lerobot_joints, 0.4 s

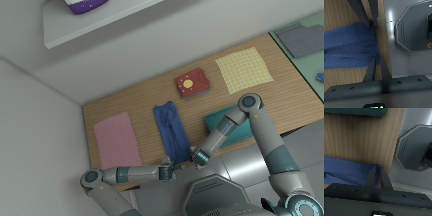R joints 81 13 -112 128 -125 75 32, 405 28 16, 17 14 -98, -99 2 -17, 16. L joints 82 42 -117 141 47 -74 18, 403 165 17, 20 -8 -98, -98 0 -20, 17. Torso joints 718. Base. Camera 261 29 1207, 41 6 -91, -30 -93 -20
{"right_j1.pos": 81.2, "right_j2.pos": 13.3, "right_j3.pos": -111.6, "right_j4.pos": 127.7, "right_j5.pos": -124.8, "right_j6.pos": 75.3, "right_j7.pos": 32.3, "right_grip.pos": 13, "left_j1.pos": 81.9, "left_j2.pos": 42.0, "left_j3.pos": -117.1, "left_j4.pos": 141.3, "left_j5.pos": 46.8, "left_j6.pos": -74.0, "left_j7.pos": 17.6, "left_grip.pos": 13, "t1.pos": 717.9, "forward.pos": 0.0, "left.pos": 0.0, "turn_left.pos": 0.0}

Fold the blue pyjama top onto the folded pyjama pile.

{"right_j1.pos": 81.3, "right_j2.pos": 13.8, "right_j3.pos": -111.6, "right_j4.pos": 127.2, "right_j5.pos": -125.1, "right_j6.pos": 74.7, "right_j7.pos": 31.5, "right_grip.pos": 4, "left_j1.pos": 82.1, "left_j2.pos": 42.1, "left_j3.pos": -117.0, "left_j4.pos": 140.2, "left_j5.pos": 46.9, "left_j6.pos": -73.3, "left_j7.pos": 16.7, "left_grip.pos": 5, "t1.pos": 717.3, "forward.pos": 0.1, "left.pos": 0.0, "turn_left.pos": 0.0}
